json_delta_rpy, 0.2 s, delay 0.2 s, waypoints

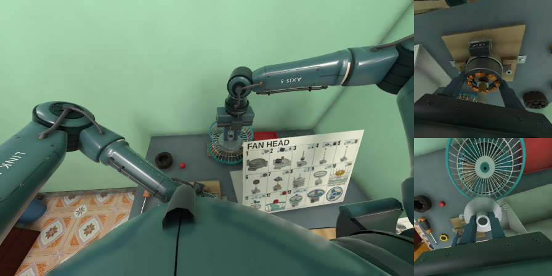R 437 -146 994, 0 0 -100, -8 -100 0, 27. L 293 -15 850, 38 -18 -91, 43 90 0, 74. Base. Head -8 48. Camera 108 -11 1371, 66 -9 -74, -14 -99 0

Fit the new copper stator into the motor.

{"right": {"position": {"x": -0.7, "y": 0.1, "z": 0.8}, "rotation": {"roll": 0.6, "pitch": 0.1, "yaw": 0.6}, "grip": 0.01}, "left": {"position": {"x": -0.7, "y": 0.1, "z": -9.1}, "rotation": {"roll": 0.0, "pitch": 0.1, "yaw": 0.5}, "grip": 0.58}, "base": {"forward": 0.1, "left": 0.5, "turn_left": 0.0}}
